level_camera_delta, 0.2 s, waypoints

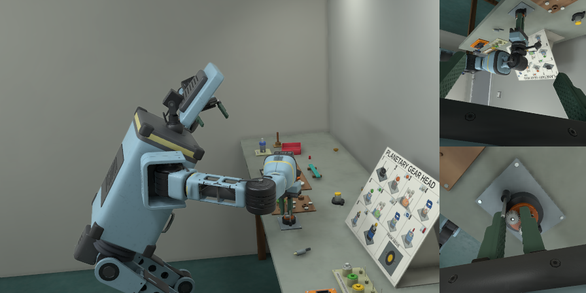R 188 802 1747, 0 100 1, 88 0 -47, 19. L -65 492 2051, 44 62 -65, 87 -11 48, 110. Base. Camera 1645, -2 29 96, 100 8 0

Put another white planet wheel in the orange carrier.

R500496500500500500509
